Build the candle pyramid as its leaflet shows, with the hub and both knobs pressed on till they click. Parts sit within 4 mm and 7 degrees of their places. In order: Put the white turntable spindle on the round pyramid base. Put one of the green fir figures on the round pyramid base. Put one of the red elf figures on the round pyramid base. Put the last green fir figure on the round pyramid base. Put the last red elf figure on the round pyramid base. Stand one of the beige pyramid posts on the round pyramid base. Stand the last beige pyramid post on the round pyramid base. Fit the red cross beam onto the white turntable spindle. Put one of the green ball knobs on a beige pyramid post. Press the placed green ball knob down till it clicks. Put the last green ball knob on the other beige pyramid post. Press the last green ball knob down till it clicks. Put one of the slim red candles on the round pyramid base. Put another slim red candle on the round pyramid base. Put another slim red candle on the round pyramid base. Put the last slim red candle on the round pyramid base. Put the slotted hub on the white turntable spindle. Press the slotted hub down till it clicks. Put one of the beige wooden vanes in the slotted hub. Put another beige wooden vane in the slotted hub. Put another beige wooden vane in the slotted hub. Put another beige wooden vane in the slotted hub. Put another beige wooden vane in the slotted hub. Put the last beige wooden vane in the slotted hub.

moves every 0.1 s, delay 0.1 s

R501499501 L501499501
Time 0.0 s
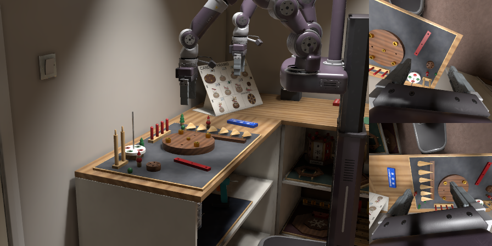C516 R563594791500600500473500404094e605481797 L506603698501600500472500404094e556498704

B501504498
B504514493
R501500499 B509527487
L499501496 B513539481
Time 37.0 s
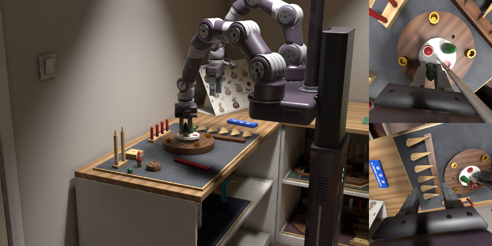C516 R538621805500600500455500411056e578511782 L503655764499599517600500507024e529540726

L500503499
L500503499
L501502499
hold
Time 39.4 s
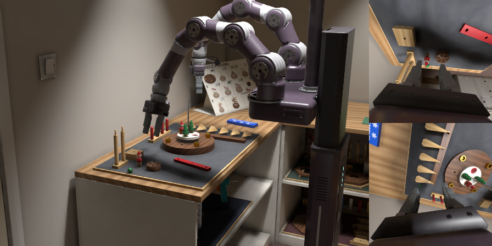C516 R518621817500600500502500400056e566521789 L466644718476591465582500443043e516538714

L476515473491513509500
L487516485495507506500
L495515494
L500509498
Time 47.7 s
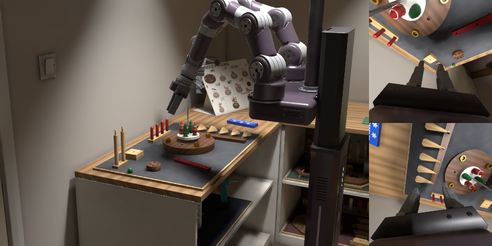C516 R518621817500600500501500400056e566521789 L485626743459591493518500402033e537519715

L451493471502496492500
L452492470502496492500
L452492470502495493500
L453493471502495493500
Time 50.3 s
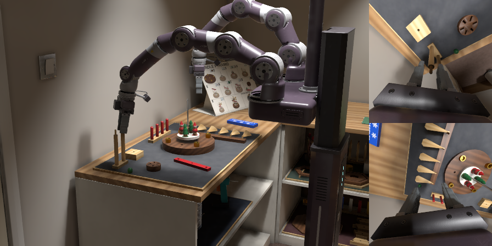C516 R518621817500600500501500400056e566521789 L440641718484599494533500406033e503545701

L501507499
hold
hold
L501499500500500500466
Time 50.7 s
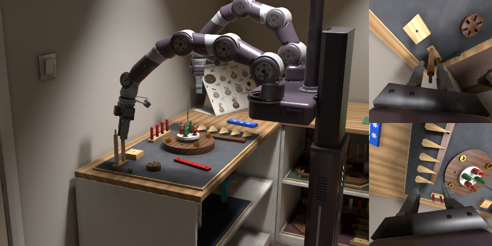C516 R518621817500600500502500400056e567521789 L440645717484599494533500406033e503548701

hold
hold
hold
hold
hold
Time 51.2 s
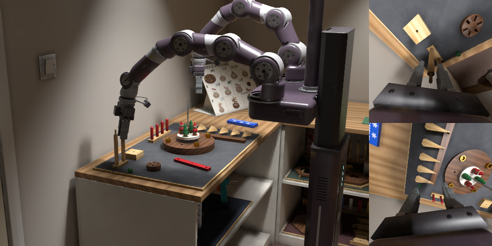C516 R518621817500600500502500400056e566521789 L440645717484599494533500406033e503548701

hold
hold
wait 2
L501491500
L503482501500501500500
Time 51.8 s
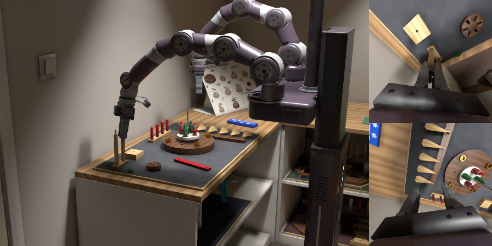C516 R518621817500600500502500400056e566521789 L440645717484599494533500406014e503548701

L512474506500507500500
L523472513500514500500
L535479521500522500500
L545489528500528499500
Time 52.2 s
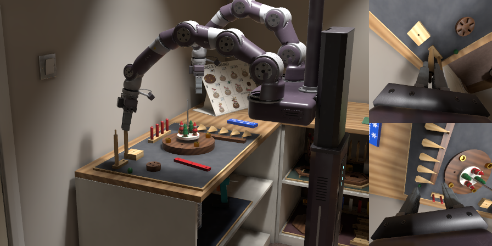C516 R518621817500600500501500400056e566521789 L444636720483598496523500403014e507538701

L550493531500531499500
L552493532500532499500
L552494532500532500500
L551494531501531500500
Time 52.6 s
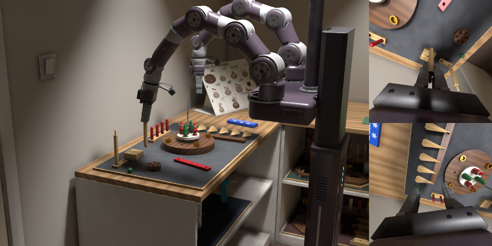C516 R518621817500600500501500400056e566521789 L465632733483598503479500402014e518526707

L551494531501532499500
L551494531500532499500
L549495529500530499500
L544499526500527499500
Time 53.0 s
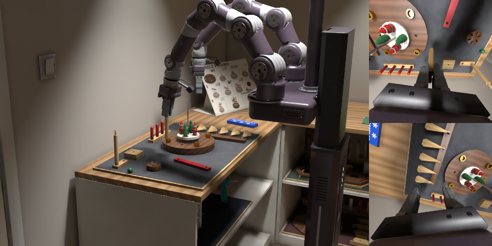C516 R518621817500600500502500400056e566521789 L486630746486598511437500422014e528519712

L530508518500518499500
L516516509501510499500
L506515503
L502509500
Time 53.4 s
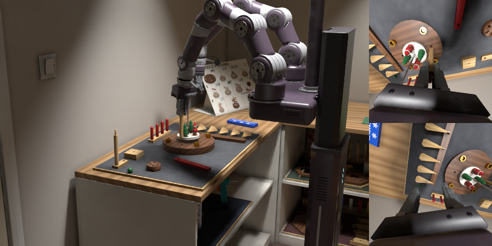C516 R518621817500600500502500400056e566521789 L499633754491599514418500443014e533519717

L501504499
hold
L501500499
hold
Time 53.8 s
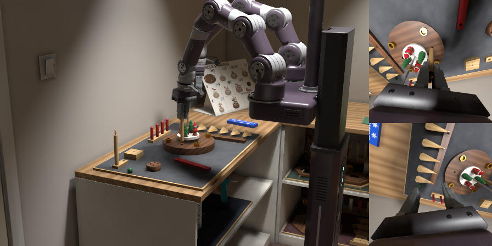C516 R518621817500600500502500400056e566521789 L500636754491598515417501444014e532521717

hold
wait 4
L500500498
hold
L501499499
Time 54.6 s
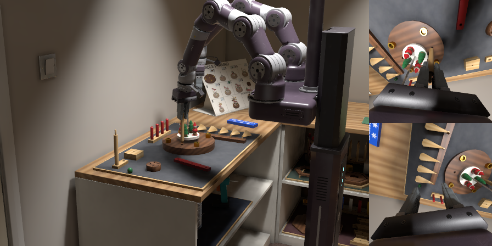C516 R518621817500600500501500400056e566521789 L500636754491598515417501444014e532521718

hold
hold
L500501499
L499502498
L499504498
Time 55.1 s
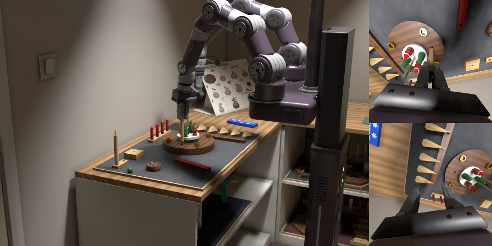C516 R518621817500600500501500400056e566521789 L499636754491598515417501444014e532522718

L500505499
L501505499
L501504499
L501504499
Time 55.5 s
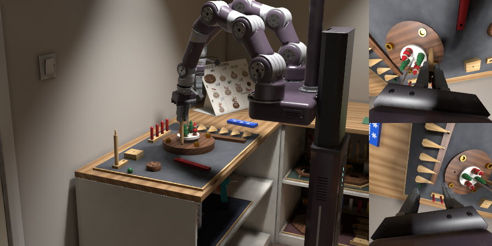C516 R518621817500600500502500400056e566521789 L499639754491598515417501444014e531523718

L500505499
hold
hold
R506499505500500501500 L501500499500500501511
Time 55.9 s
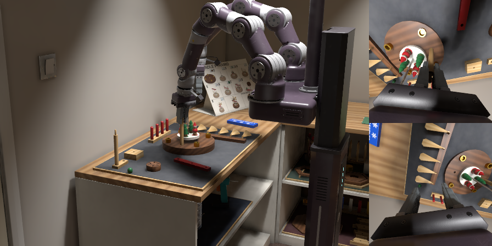C516 R518621817500600500501500400056e566521789 L499640754491598515417501444014e530525719

R514498513500500503500 L501499499
R525498525500500507500 L501492499
R535499536500500509500 L501482500
R542499542500500510500 L501467500
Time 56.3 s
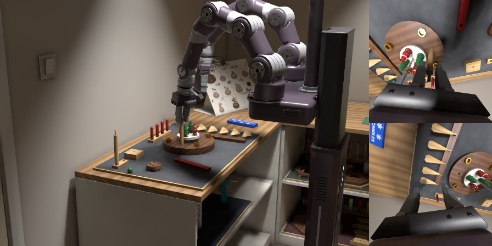C516 R526621825493600499501500400056e571519792 L499638754491598515417501444025e531524718

R544499544500500511500 L498458496499499500500
R543499543501500511500 L483465485499494499500
R542498543501500510500 L467478474500489499503
R536498538501500509500 L456490467500485500500
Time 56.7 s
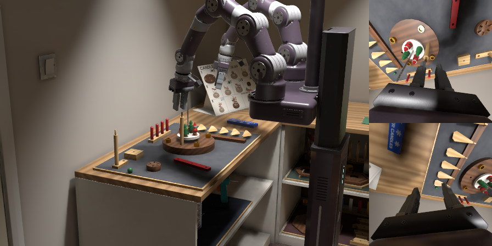C516 R544620844476597499502500400056e585517801 L495624750490599514421501439025e534515712

R531499531500500507500 L452498464500483500500
R523500522500500505500 L452501463499483500500
R515499514501500503500 L453501462499483500500
R507498506501501502500 L453500461499483501500
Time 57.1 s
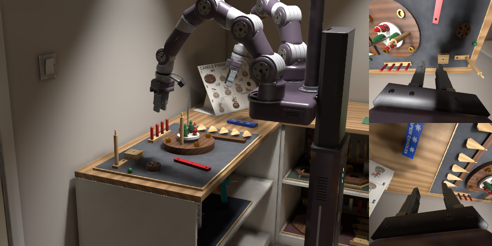C516 R556620857467594499502499400056e595520809 L474623736488599511438501422028e525517705

L452500462500483501503
L452501462500483501500
L452501462499483501500
L453501463499484501500
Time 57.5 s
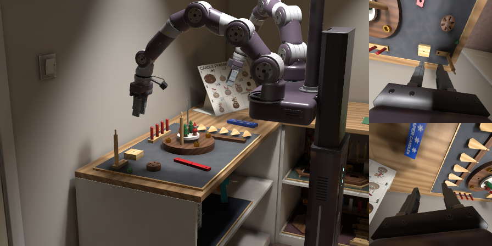C516 R557620858466594500501500400056e597520809 L454623721486599508459501409031e515523698

L456502465500484501500
L465508471500487501500
L475514479499491501503
L487516489499495501500
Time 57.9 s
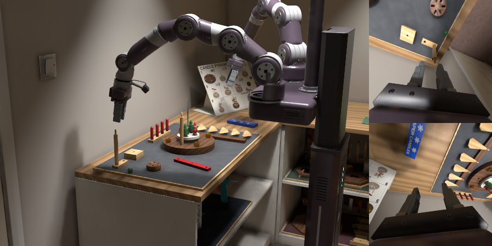C516 R557620858466594500501500400056e597520809 L437626708485599504478501402031e505533691

L496514496
L500508499
hold
hold
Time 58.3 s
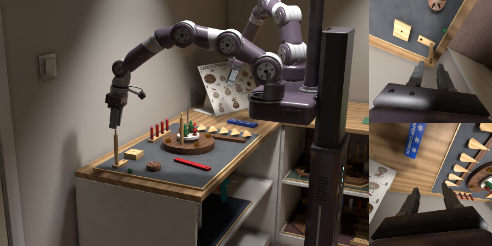C516 R557620858466594500501500400056e597520809 L434631706484599503481500402034e503539691

hold
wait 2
L500508500501500500500
L500518500
L500526500
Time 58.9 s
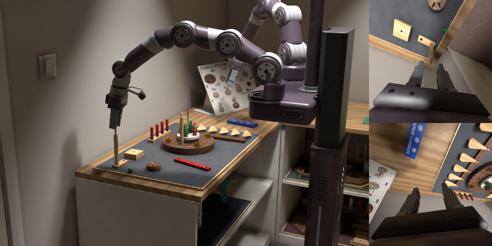C516 R557620858466594500501500400056e597520809 L434632706484599503481500402034e502540691

L501527500
L501523499
L501515499
L501506499
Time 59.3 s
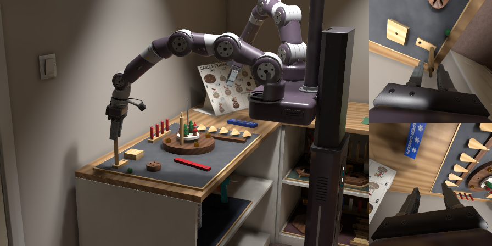C516 R557620858466594500501500400056e597520809 L434643706484599503481500402034e500548691

hold
hold
L501499500500500501465
hold
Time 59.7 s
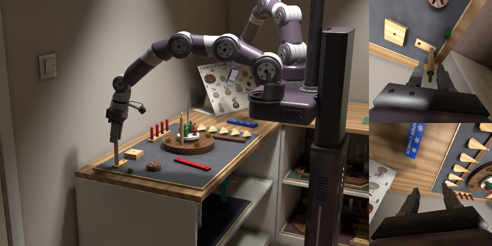C516 R557620858466594500501500400056e597520809 L434645706484599504481500402034e500549691

L501499499500500500500
hold
hold
hold
L500490499
